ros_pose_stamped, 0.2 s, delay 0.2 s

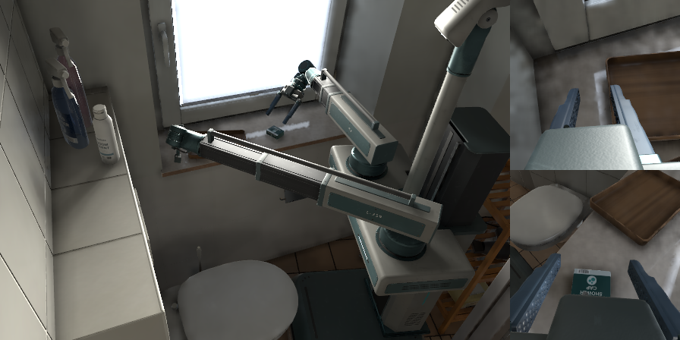R 318 -539 90, 59 53 -61, 67 -74 0, 80. L 712 -427 94, 0 -80 -59, -100 0 0, 36. Camera 614 931 1126, -11 -74 -67, -99 11 4
right_pose: {position: {x: 0.3184, y: -0.5394, z: 0.0904}, orientation: {x: -0.838, y: -0.321, z: -0.412, w: 0.160}}
right_gripper: {position: 0.0800}
left_pose: {position: {x: 0.7115, y: -0.4271, z: 0.0941}, orientation: {x: 0.631, y: -0.632, z: 0.318, w: 0.319}}
left_gripper: {position: 0.0358}

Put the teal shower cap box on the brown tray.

right_pose: {position: {x: 0.3183, y: -0.5391, z: 0.0623}, orientation: {x: -0.834, y: -0.319, z: -0.420, w: 0.163}}
left_pose: {position: {x: 0.7113, y: -0.4268, z: 0.0658}, orientation: {x: 0.628, y: -0.629, z: 0.323, w: 0.324}}
